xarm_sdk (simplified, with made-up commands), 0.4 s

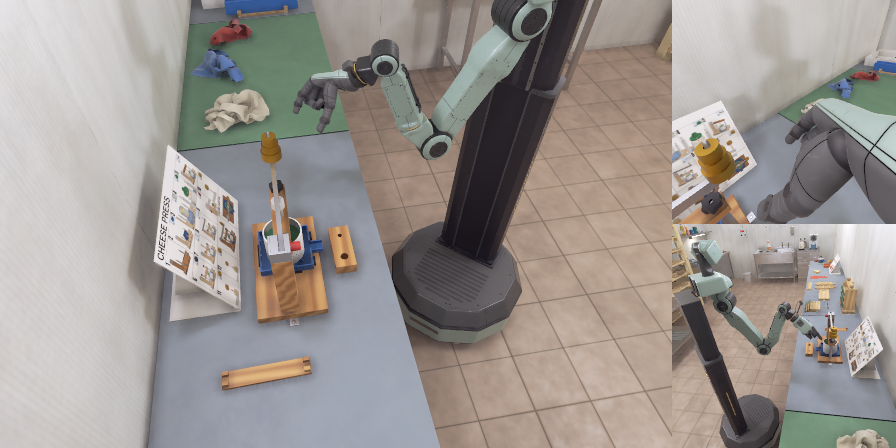R 484 -386 1187, 61 -17 -77, -27 -96 -1, 61, tips 19 1 149, 19 111 150, 8 52 90, -13 49 79. Base. Camera 1307 310 1969, -53 -39 -75, -58 82 -3
arm.set_servo_cartesian([484.2, -386.3, 1187.2, -179.3, -39.4, -16.3])
arm.set_gripper_position(449)
arm.move_thumb(19.2, 1.4, 148.9)
arm.move_index(19.2, 110.7, 149.9)
arm.move_middle(7.6, 52.1, 89.6)
arm.move_ring(-13.4, 48.7, 79.2)
base.move(0.0, 0.0, 0.0)

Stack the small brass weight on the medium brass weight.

finish()
